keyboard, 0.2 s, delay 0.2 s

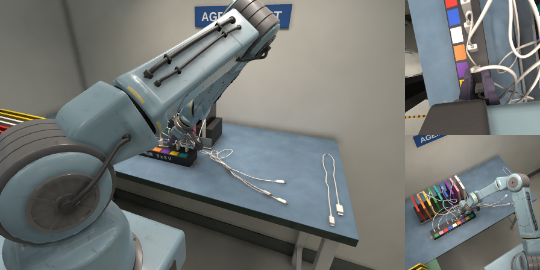R -119 405 744, -54 81 22, 37 0 93, 14. Camera 1271, 0 45 89, 100 0 0

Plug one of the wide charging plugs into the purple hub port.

> r6 x14
